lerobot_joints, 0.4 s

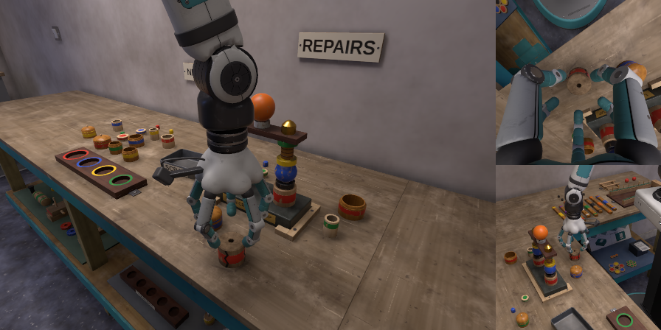R joints 13 31 128 0 21 -31, 448 -89 80, 0 0 -100, 96 29 0, 72, tips 0 -44 146, 41 -13 146, 26 35 147, -26 36 147, -42 -13 146. Torso joints 786. Base. Camera 232 -396 387, 57 69 -45, 77 -64 -1
{"j1.pos": 13.1, "j2.pos": 31.0, "j3.pos": 128.1, "j4.pos": 0.5, "j5.pos": 20.7, "j6.pos": -30.6, "grip.pos": 45, "thumb_x.pos": 0.0, "thumb_y.pos": -44.1, "thumb_z.pos": 146.2, "index_x.pos": 41.5, "index_y.pos": -13.4, "index_z.pos": 146.4, "middle_x.pos": 25.6, "middle_y.pos": 35.3, "middle_z.pos": 146.5, "ring_x.pos": -26.0, "ring_y.pos": 35.7, "ring_z.pos": 146.7, "little_x.pos": -41.9, "little_y.pos": -13.3, "little_z.pos": 146.4, "t1.pos": 786.2, "forward.pos": 0.0, "left.pos": 0.0, "turn_left.pos": 0.0}

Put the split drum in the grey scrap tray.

{"j1.pos": 13.1, "j2.pos": 32.4, "j3.pos": 127.8, "j4.pos": 0.4, "j5.pos": 19.6, "j6.pos": -31.0, "grip.pos": 46, "thumb_x.pos": 0.0, "thumb_y.pos": -44.2, "thumb_z.pos": 146.2, "index_x.pos": 41.3, "index_y.pos": -13.4, "index_z.pos": 146.4, "middle_x.pos": 25.2, "middle_y.pos": 34.8, "middle_z.pos": 146.4, "ring_x.pos": -25.5, "ring_y.pos": 35.1, "ring_z.pos": 146.6, "little_x.pos": -41.1, "little_y.pos": -13.1, "little_z.pos": 146.3, "t1.pos": 786.2, "forward.pos": -0.1, "left.pos": 0.0, "turn_left.pos": 0.0}
